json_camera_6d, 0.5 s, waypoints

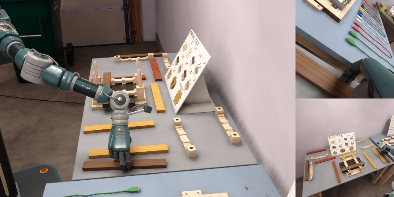R -77 231 1267, 5 89 45, 1 45 -89, 34, tips 15 22 124, 24 71 125, 6 71 125, -10 40 65, -22 39 59. Base. Camera 796, -5 -89 -46
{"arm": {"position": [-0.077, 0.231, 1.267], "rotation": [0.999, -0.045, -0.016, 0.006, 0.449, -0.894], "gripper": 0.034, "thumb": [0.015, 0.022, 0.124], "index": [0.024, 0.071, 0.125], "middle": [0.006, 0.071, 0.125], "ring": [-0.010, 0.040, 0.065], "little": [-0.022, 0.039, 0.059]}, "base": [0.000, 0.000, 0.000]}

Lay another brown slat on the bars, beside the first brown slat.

{"arm": {"position": [-0.078, 0.206, 1.255], "rotation": [0.999, -0.050, -0.009, 0.015, 0.452, -0.892], "gripper": 0.017, "thumb": [0.018, 0.057, 0.111], "index": [0.022, 0.052, 0.120], "middle": [0.005, 0.052, 0.118], "ring": [-0.010, 0.040, 0.060], "little": [-0.021, 0.040, 0.054]}, "base": [0.000, 0.000, 0.000]}
